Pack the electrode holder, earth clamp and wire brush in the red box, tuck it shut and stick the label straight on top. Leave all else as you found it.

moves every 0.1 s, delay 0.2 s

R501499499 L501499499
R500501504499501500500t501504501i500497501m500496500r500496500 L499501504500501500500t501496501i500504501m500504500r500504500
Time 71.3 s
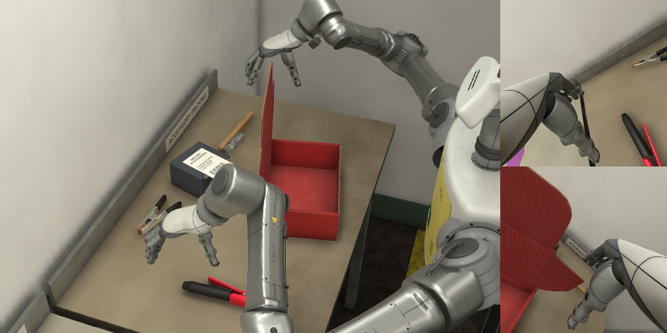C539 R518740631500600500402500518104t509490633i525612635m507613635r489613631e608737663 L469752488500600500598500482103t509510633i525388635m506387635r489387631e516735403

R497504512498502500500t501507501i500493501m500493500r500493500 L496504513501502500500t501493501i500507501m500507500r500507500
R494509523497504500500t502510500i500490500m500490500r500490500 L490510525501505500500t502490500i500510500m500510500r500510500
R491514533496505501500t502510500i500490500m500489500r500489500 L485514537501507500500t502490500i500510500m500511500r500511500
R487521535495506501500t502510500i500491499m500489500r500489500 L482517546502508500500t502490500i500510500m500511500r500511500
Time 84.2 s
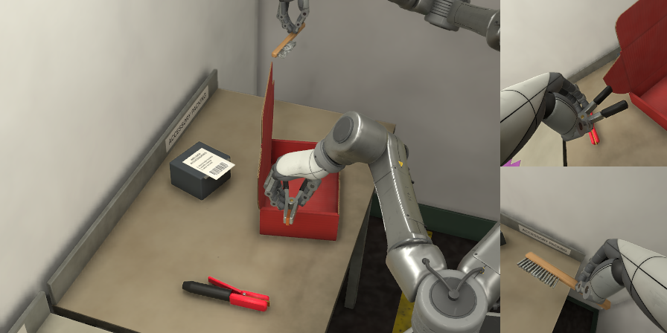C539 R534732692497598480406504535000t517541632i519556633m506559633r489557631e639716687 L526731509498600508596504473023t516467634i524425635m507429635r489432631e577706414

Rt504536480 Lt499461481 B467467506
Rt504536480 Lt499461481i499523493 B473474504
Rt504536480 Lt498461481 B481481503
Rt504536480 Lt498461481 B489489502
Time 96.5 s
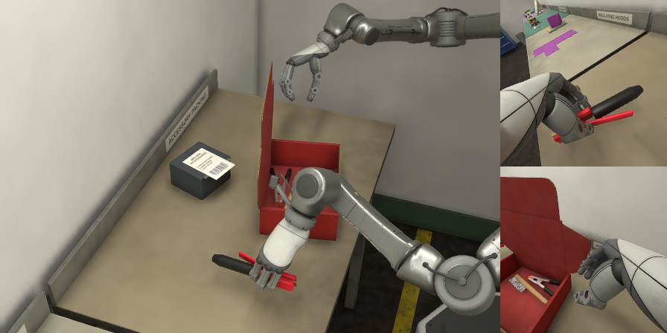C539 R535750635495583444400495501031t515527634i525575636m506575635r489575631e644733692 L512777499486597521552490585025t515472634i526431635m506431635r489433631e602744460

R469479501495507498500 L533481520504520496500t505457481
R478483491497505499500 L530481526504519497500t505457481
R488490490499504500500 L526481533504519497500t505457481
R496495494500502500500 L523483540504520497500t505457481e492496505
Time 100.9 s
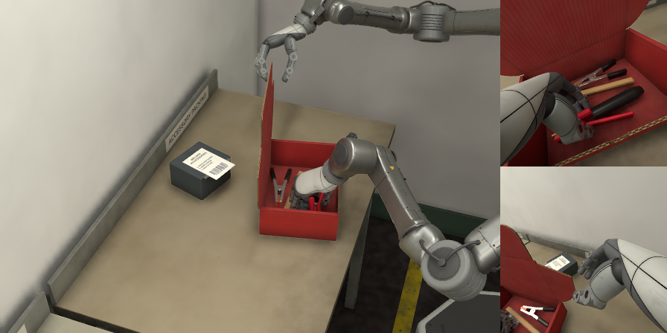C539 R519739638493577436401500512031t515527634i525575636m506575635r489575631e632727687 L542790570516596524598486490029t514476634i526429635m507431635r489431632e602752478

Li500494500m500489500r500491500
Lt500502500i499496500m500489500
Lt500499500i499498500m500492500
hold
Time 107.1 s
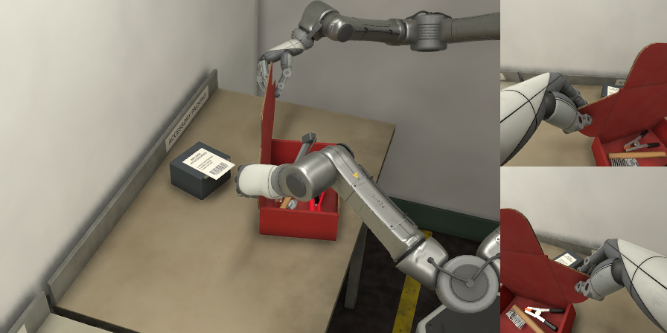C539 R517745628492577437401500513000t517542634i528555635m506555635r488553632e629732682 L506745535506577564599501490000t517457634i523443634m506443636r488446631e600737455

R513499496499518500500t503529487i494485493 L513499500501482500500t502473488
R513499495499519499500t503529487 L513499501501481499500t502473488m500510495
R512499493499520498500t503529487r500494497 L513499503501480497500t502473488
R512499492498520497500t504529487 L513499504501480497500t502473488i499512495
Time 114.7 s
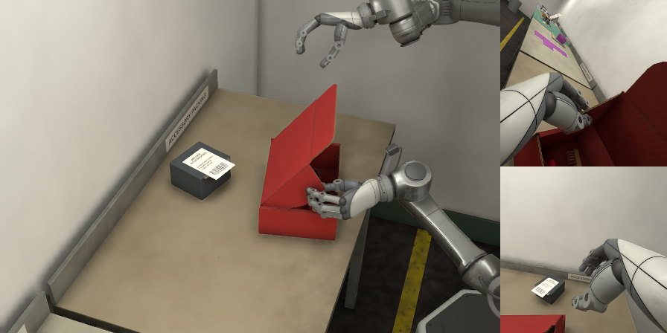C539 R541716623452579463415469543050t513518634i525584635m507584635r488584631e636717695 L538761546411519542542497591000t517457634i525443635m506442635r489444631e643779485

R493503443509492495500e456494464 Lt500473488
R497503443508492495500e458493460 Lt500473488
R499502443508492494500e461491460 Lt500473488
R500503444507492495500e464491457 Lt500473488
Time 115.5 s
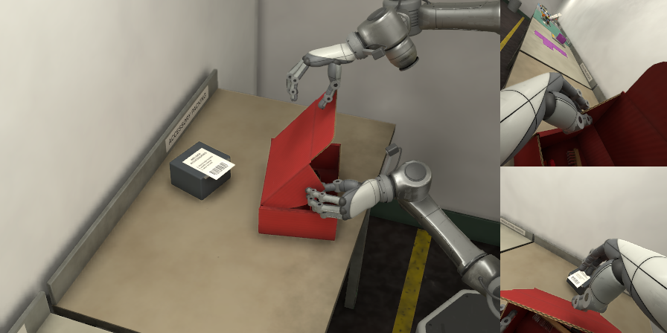C539 R536720581471592474405475517050t513518634i525584635m507584635r488584631e603710666 L538761546411519542542497591000t517457634i525443635m506442635r489444631e643779485

R513507496500499502500 Lt499484494i498507497m500506497r500501500
R508504500500500502500 Lt500499500i500501500m500501500r500501500
Lt500501500i500499500m500499500r500499500
hold
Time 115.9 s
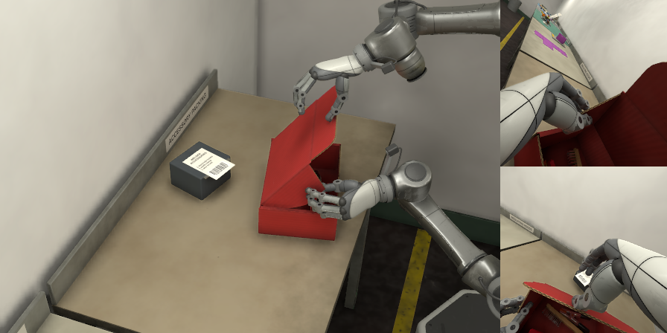C539 R540723572472593477404475512049t513519634i525584635m507584635r488584631e601712661 L538761546411519542542497591000t517457634i525443635m507442635r489444631e643779485

Lt500500499i500499500m500499500r500498500
Rt500498500 Li500499500m500499500r500498500
Rt500497500 Lt499503500i500495500m500495500r500495500
Lt499508500i500490500m500491500r500490500
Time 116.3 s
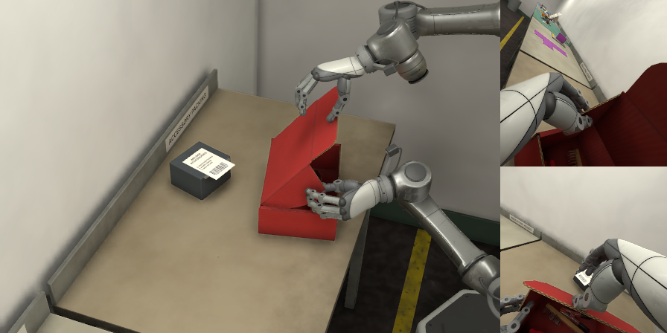C539 R540723572472593477404474512048t513519634i525584635m507584635r488584631e601713661 L538761545411519542542497591002t517460634i525441635m507441635r489443631e643779485

Lt499508500i500492500r500490501
Rt499497500 Lt499504500m500496500
hold
Rt499496500
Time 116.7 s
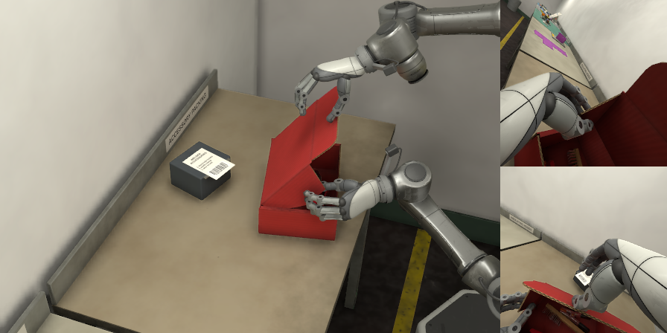C539 R540723572472593477404474512049t513519634i525584635m507584635r488584631e601713661 L538761545411519542542497591016t516466634i525433635m507433635r489435631e643779485

L504500499500500499500t500501500i500498501m500498500r500498500
L509501499500499496500t500502500
L516502498500498492500
L523504497499498488500e511504509
L519508494499498487500e509503506
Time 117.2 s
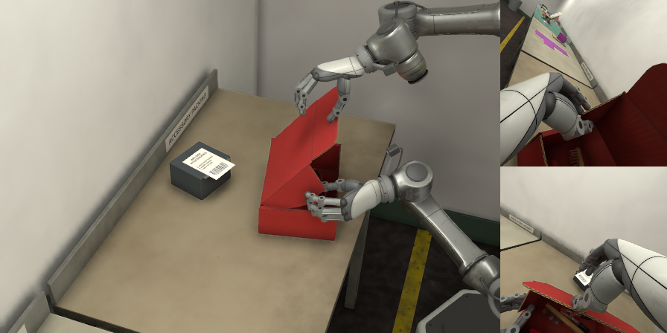C539 R540724572472593477404474512049t513518634i525584635m507584635r488584631e601713661 L539762545412521542542496591020t516468634i525431636m507431635r489431632e645780485

L502515488500498491500e503500499
R503501499 L487519487500499496500e496498494
R506503498501500503500 L481518491
R508504498501500504500 L482515496
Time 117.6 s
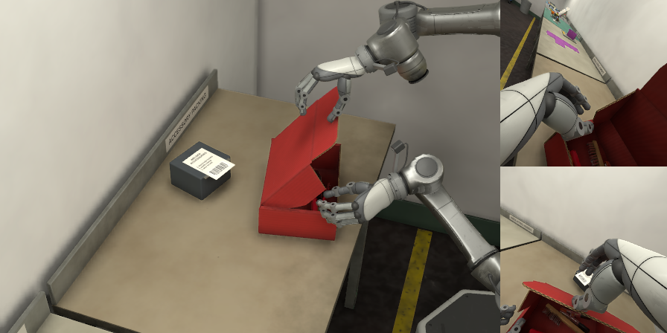C539 R540723572472593477404474512049t513518634i525584635m507584635r488584631e601713661 L546765543415534539538490592022t515469634i525430636m507430635r489430632e649781487

L486512500
L492508501
L497503500
L499502500
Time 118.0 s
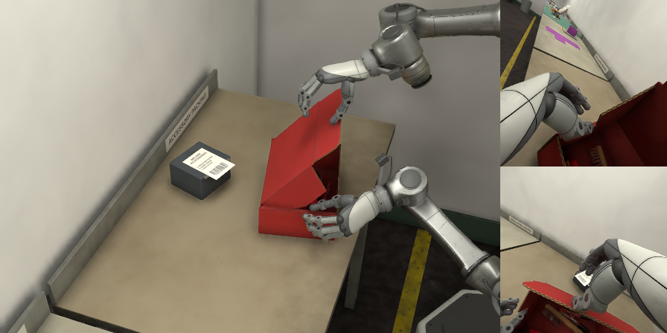C539 R542725571469592478405471512050t513518634i525584635m507584635r488584631e602714661 L538773540415536539538490592022t515469634i525430636m507430635r489430632e646780485

hold
hold
R506505499500501501500
R513511499500501503500
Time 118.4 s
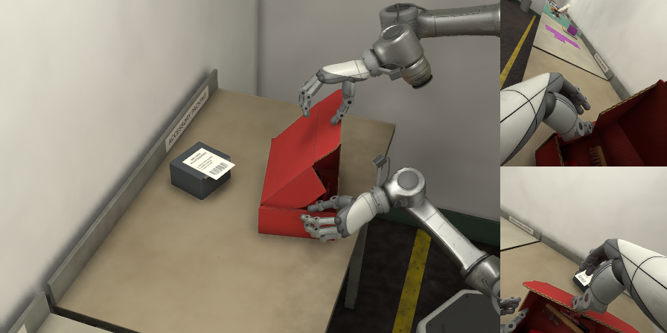C539 R542725571469592478405471512050t513518634i525584635m507584635r488584631e602715661 L537773540415535539538489592022t515468634i525430636m507430635r489430632e646780486

R516518498
R515522498500500502500e508515503
R511527498501500502500
R506530499501500503500
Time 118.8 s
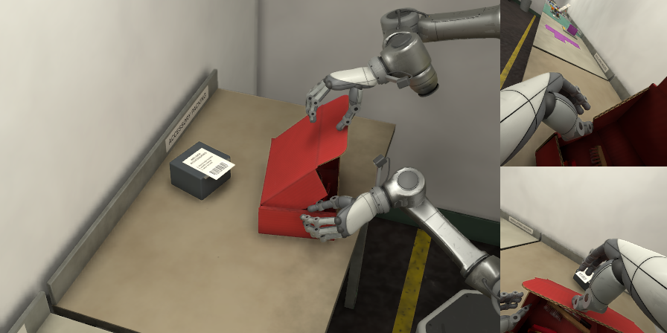C539 R547729571466591478406468513049t513519634i525584635m507584635r488584631e604719662 L537774540415536539538489592022t515468634i525430636m507430635r489430632e646780486

R499532500501500504500t499494501
R493531501501500504500
R486527502500500501500e507510502
R482523503499500498500t500499500i500499500m500498500r500499500e504504503 Lt500500501
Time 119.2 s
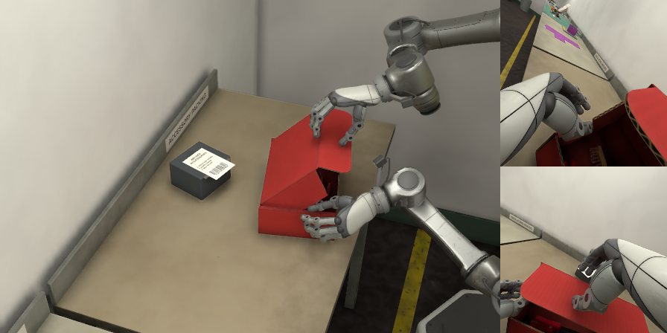C539 R548740571462590479408464512050t513518634i525584635m507584635r488584631e607726662 L537774540415536539538489592021t515468634i525430636m507430635r489430632e646780486

R482517503t501505500i500495500m500495500r500495500e501501501
R485513503500500499500t502510500i500492500r500492500
R486508503t500501500i500495500m500495500r500495500
R488506502t500498500i500496500m500495500r500496500 L499500499t500501500
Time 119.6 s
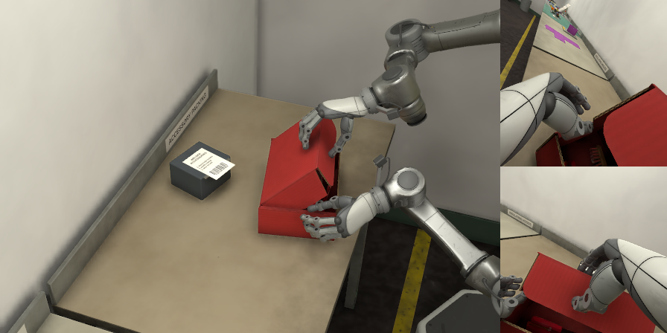C539 R543748571464591479407466513050t513516634i525582635m507582635r488583631e609728663 L537773540415535539538489592021t515468635i525430636m507430635r489430632e646780486

Rt500505499i500499500m500499500r500500501 L502494497
R499502501500501502500t501510499i500497500m500500499r501500500 L505485493499501500500e499498493
Rt501511499r500499500 L510476482498502500500e502497482
Rt500506499m500498499 L513472473496503501500m500499500r500499500e504495472
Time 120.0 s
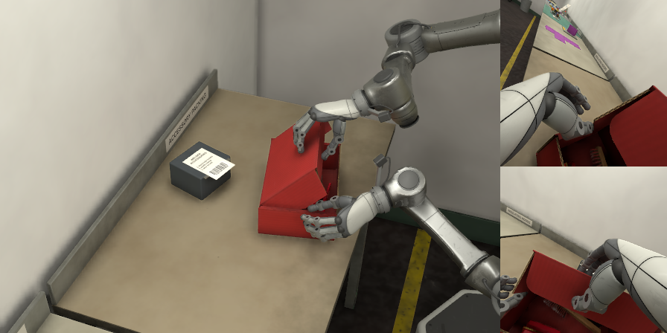C539 R539750572465591479407467513042t513519634i525576635m507577635r488577631e609728663 L537772540415536539538489592022t515469635i525430636m507430635r489430632e646780485

Rt500505499 L505479477492507502500t500503500i500496500m500496500r500496500e498492467
R502500500501500501500t500504500 L494488487489511502500t499507500i500492500m500493500r500492500
R503501500501500503500t500505500 L486493495487513502500t499508500i500491500m500492500r500492500
R505503500501500506500t500504500 L485494497486513502500
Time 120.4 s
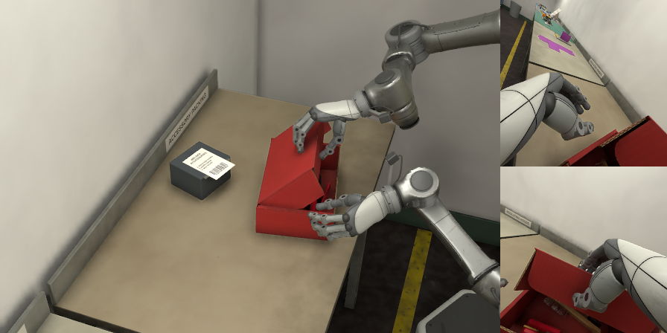C539 R539751572463590479407465513039t514522633i525577636m507579635r488579632e609729663 L540763531418538543545498589026t515471635i525428636m507428635r489428632e646778475

R509508500501500510500t499504500 L485495498485513503500
R513512499502500513500t499504500 L486495497486514503500e481479469
R515516499502500515500t499504500 L485495497486514502500e480477469
R514519499502500517500t500506499i499494499m500495500 L485495497486513502500e480476472
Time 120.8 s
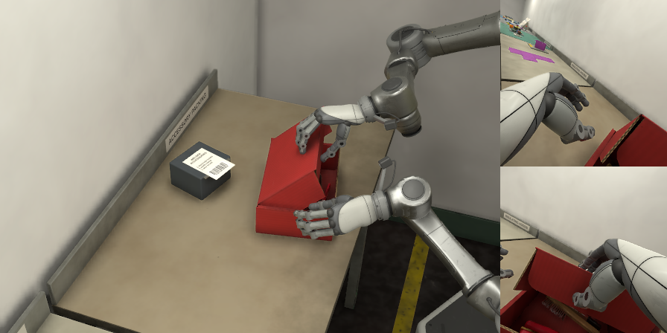C539 R540752572454587480411456512038t514523634i525577636m507579635r488579632e611732663 L533762530425545549561517578040t514477635i525421636m507421636r489421632e640772463

R513521499502500517500t499506499 L485494498486513502500
R512520499502500515500t499506499 L485494498486514502500
R509516500501500512500t499505499i500495499 L485495499486514502500
R507511500501499508500t499505499 L485495499486513502500
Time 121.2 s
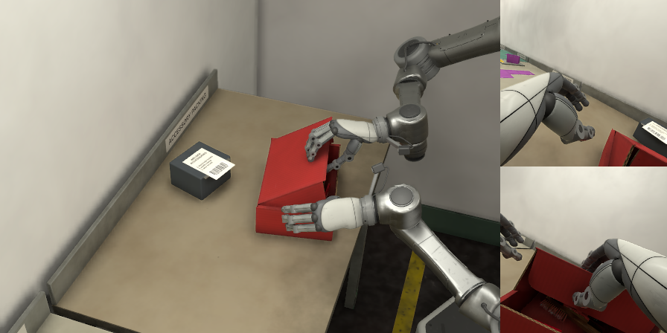C539 R545759571436575483423437511037t514524634i525576636m507578636r488578632e618741662 L527760529434553553573532560040t514477635i525421636m507421636r489421632e632763452

R504505500t499505499e502502500 L486494499486513502500
R502502501500500502500t499506499e499499500 L487495499487512502500
Rt499506499 L490496498491509502500
R501500501500500500500t499506499 L494496499494507501500
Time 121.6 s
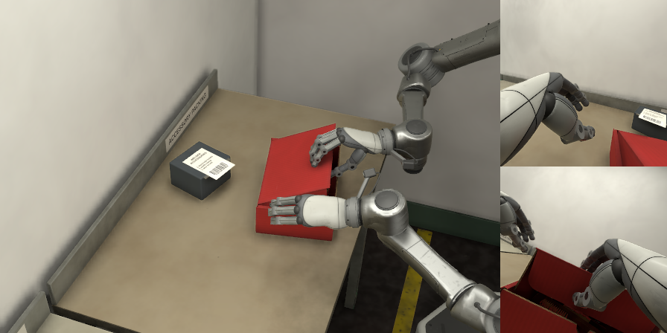C539 R546763571429569484430429510038t514523634i525576636m507578636r488578632e622746662 L521759529442562553582545537040t514477635i525421636m507421636r489421632e624752443

Rt499506499 L497497499
Rt499506499
Rt499506499
Rt498506499
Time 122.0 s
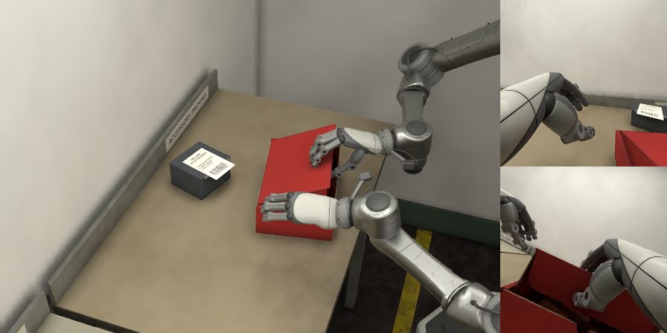C539 R546763571429568484430429510037t514523634i525576636m507578636r488578632e622746662 L518758528446566552584548526040t514477635i525421636m507421636r489421632e621745440

Rt498506499
Rt498506499
Rt498506499 L501499502
Rt498506499 L501499503e496498501
Rt498506499 L501499503
Rt498506499m500496498
Rt498506499
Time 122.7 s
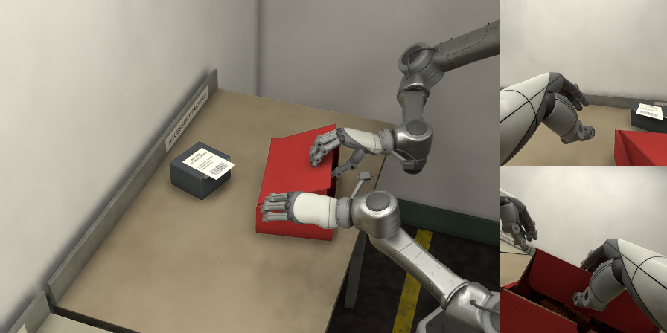C539 R546763571429568484430429510037t514523634i525576636m507578636r488578632e622746662 L518758529445566552583548527040t514477635i525421636m507421636r489421632e620745440

Rt498506499
R501501500500500501500t498506499
R501503500500501502500t498506499
R501505499501501503500t498506499
R500506499501501504500t497506499
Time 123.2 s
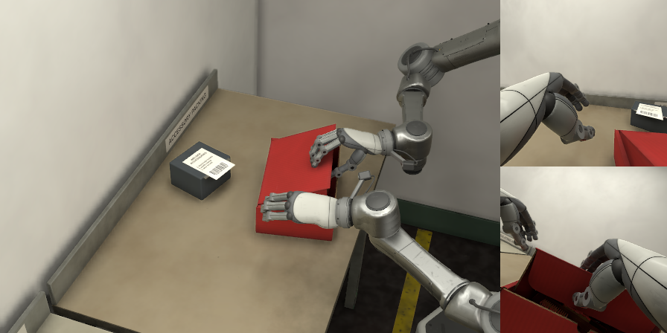C539 R546763571428568484430429510037t514523634i525576636m507578635r488578631e622746662 L518758529446566552584548527040t514477635i525421636m507421636r489421632e620745440

R500505499500501501500t499503500i500498500m500498500r500499500
R501503499499501495500t500499500i500501500m500501500r500501500
R501500499498500491500
R502499499498500489500i500502500m500501500r500502500
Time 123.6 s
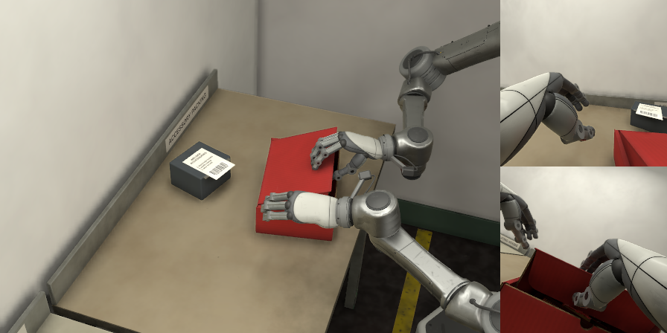C539 R547765571427566486432427510037t514522634i525575635m507577635r488577631e622748660 L518758529446566552584548527040t514477635i525421636m507421636r489421632e620745440

R502499499498500489500t500501500m500501500e495493501
R503500499498500489500i500501500m500501500r500501500
R503499499498500489500t500500499i500505500m500504500r500504500
R504499499498499489500t500497499i500511500m500507500r500508500
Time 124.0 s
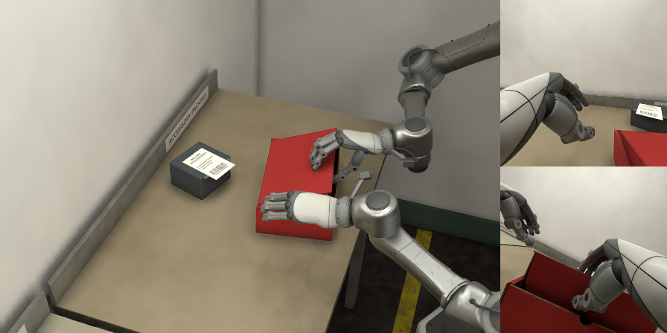C539 R548765571437576484422438512046t513517635i525578636m507581635r488581631e622747661 L518758529446566552584548527040t514477635i525421636m507421636r489421632e620745440

R503499499499500489500t500497499i500511500m500507500r500507500
R502500500500500491500i500506500m499505500r501506500
R502502499500501490500t500500501i500500499e491493497
R503504499501501488500t500501500i500498500r501501500
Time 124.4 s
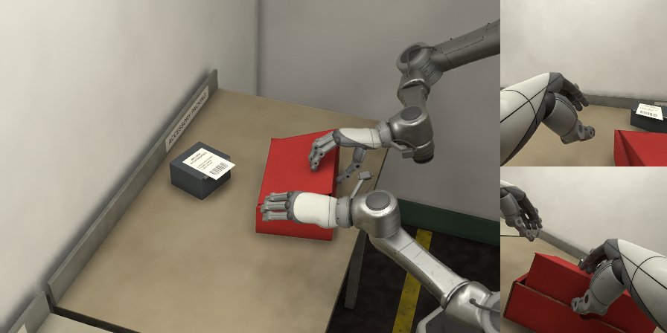C539 R549765570449584482414451514059t513514634i525589636m507589635r488589631e620745661 L518758529446566552584548527040t514477635i525421636m507421636r489421632e620745440

R503507499502502487500m500498500r500499500
R503509499503502487500t500501500m500496500r500498500
R503510499503502489500m500495500r500497500
R503511499503501491500m499494500
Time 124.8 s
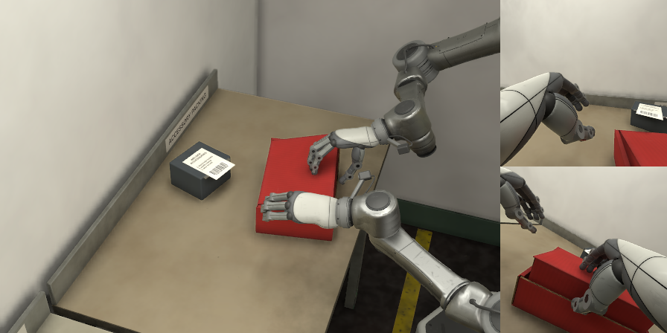C539 R550767570463592485408465514060t513514634i525588636m507593635r489591631e617742659 L518758529446566552584548527040t514477635i525421636m507421636r489421632e620745440

R503511500503501493500m499493500r500497500
R502512500503501494500m499492500
R502510500502501496500m500492500
Rm500493500
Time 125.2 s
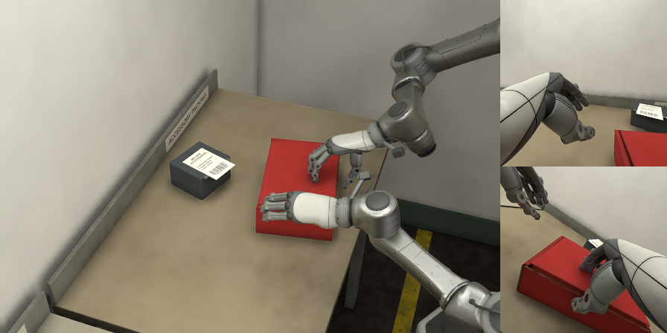C539 R552772569474596490404475515059t513514634i525588636m506591635r489588631e614742656 L518758529446566552584548527040t514477635i525421636m507421636r489421632e620745440

R501497501500500499500m500494500e496495499
R501489500500500498500m500493500e493491500
R499479504500498497500m500496500e491485505
R497471509500493495500m500502500
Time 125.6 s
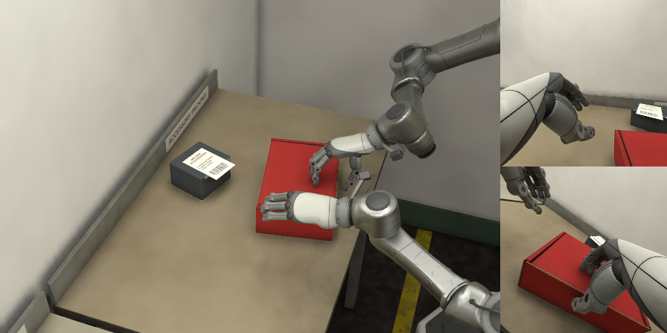C539 R552773569476597491404478515056t513514634i525588636m506585635r489588631e614742655 L518758529446566552584548527040t514477635i525421636m507421636r489421632e620745440

R494473516501489496500t501503500i500496500m500497500r500497500
R493483522502485497500t501506500i500493500m500495500r500493500
R493492525503482498500t502509500i500490500r500490500
R493495526503481499500t501505500i500495500m500495500r499495500
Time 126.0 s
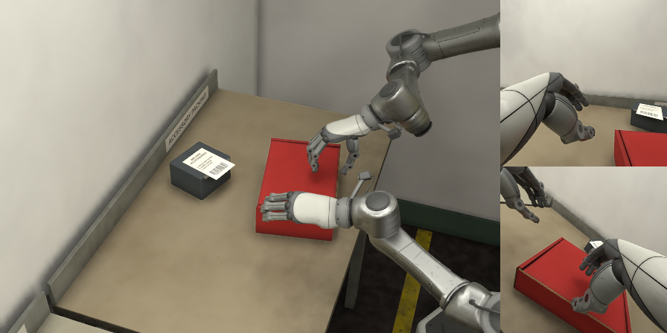C539 R550764573483598491402483503052t513516634i525586636m506583635r489586631e611734660 L518758529446566552584548527040t514477635i525421636m507421636r489421632e620745440

R492496525502481499500t501504500i500495500r499495500
R492496525502481499500t500499500i500499500m500499500r500498500
R492495525502481499500t500507499i499495499m500498499e509469527 L500499504498501500500
R492495526503482499500t500501500i500499500m500499500e507467523 L496499511495502500500
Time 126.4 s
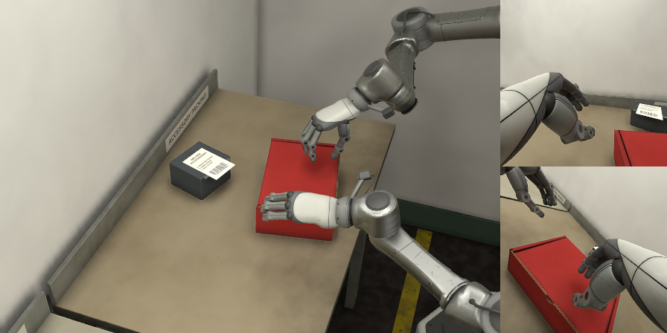C539 R547762583487599491403485479039t514522634i525578636m506577635r488579631e615724674 L518758529446566552584548527040t514477635i525421636m507421636r489421632e620745440

R492496525503482499500t500502500i500498500e506467520 L491499521492504500500
R492497525502482498500t500508499i500496500m500498500 L487499532488506499500
R492496525502481498500t500501500i500501500m500501500 L483500539485508498500
R492495525503481499500t500499500i500502500 L481499543484510498500e457475529
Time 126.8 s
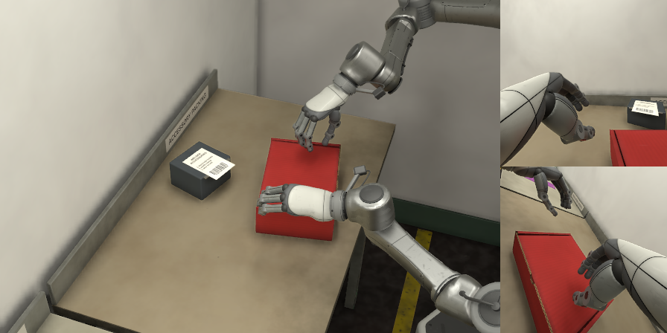C539 R544761594491599493414489451034t514525634i525575635m506575635r489577631e619711684 L515759535448570549585550519040t514477635i525421636m507421636r489421632e615743442

R493495525503482499500 L479500542484511498500e458472531
R493495524503482498500 L478501542485512498500e461471534
R492495524503482498500 L478502542486513499500e464472537
R492495524503482499500 L477503541486513500500
